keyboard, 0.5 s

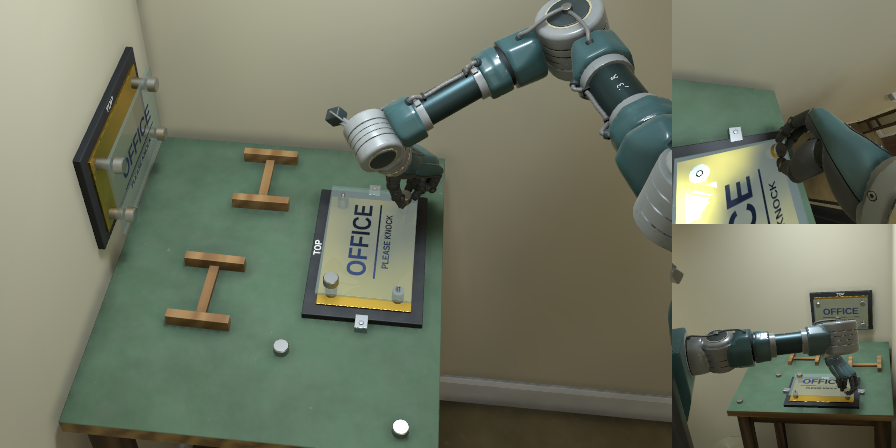R 131 1012 1012, 0 100 0, 74 0 68, 16, tips 8 31 123, 25 64 125, 5 60 123, -10 43 56, -22 42 51. Base. Camera 1919, 1 73 68, 100 -1 0

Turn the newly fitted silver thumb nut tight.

> q53 z7 thumb 2 -5 0 index -1 4 0 middle 0 5 2 ring 0 0 2 little 0 -1 2
